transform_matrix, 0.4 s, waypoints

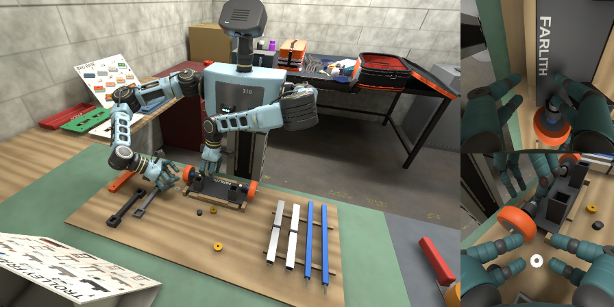R 375 -158 61, -40 71 -58, 86 51 2, 30, tips 19 -23 109, 19 23 109, -19 23 109, -19 -23 109. L 294 -56 58, 8 -7 -99, 100 0 8, 44, tips 19 30 131, 19 -30 131, -19 -30 131, -19 30 131. Base. Camera 927 222 652, -78 -24 -58, -31 95 3
right matrix: -0.303 0.863 -0.405 0.375 0.490 0.505 0.710 -0.158 0.817 0.017 -0.576 0.061; gripper: 0.030; thumb: 0.019 -0.023 0.109; index: 0.019 0.023 0.109; middle: -0.019 0.023 0.109; ring: -0.019 -0.023 0.109
left matrix: 0.010 0.997 0.080 0.294 0.997 -0.004 -0.074 -0.056 -0.073 0.081 -0.994 0.058; gripper: 0.044; thumb: 0.019 0.030 0.131; index: 0.019 -0.030 0.131; middle: -0.019 -0.030 0.131; ring: -0.019 0.030 0.131
base: 0.000 0.000 0.000

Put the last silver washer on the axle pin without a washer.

right matrix: -0.283 0.869 -0.405 0.374 0.500 0.494 0.711 -0.158 0.818 -0.001 -0.575 0.053; thumb: 0.019 -0.023 0.110; ring: -0.019 -0.024 0.109
left index: 0.019 -0.030 0.132; middle: -0.019 -0.030 0.132; ring: -0.019 0.030 0.132
